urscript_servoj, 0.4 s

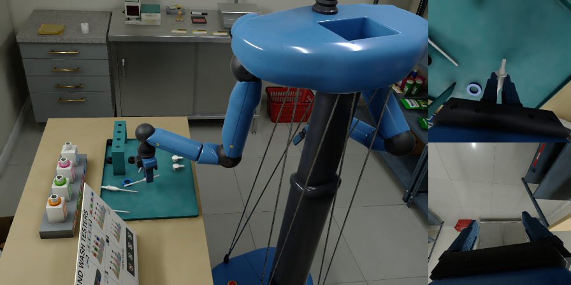R joints -4 -60 143 -3 -52 5, 211 -215 129, 52 0 -85, 0 100 0, 94. L joints 55 -1 105 2 -105 38, 282 492 61, 2 -3 -100, -100 -5 -1, 15. Torso joints 793. Base. Camera -945 868 1160, 72 -39 -58, -43 -90 7
servoj([-0.0711, -1.0503, 2.4984, -0.0512, -0.9019, 0.0923]) # right
rq_move(0) # right
servoj([0.9613, -0.0210, 1.8344, 0.0338, -1.8327, 0.6657]) # left
rq_move(214) # left
set_torso([0.793])
set_base([0.000, 0.000, 0.0000])

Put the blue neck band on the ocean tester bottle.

servoj([-0.0770, -1.0500, 2.4985, -0.0545, -0.9024, 0.0993]) # right
servoj([1.0131, -0.1206, 1.8718, 0.0560, -1.8003, 0.8634]) # left
rq_move(255) # left
set_base([0.000, 0.000, 0.0002])
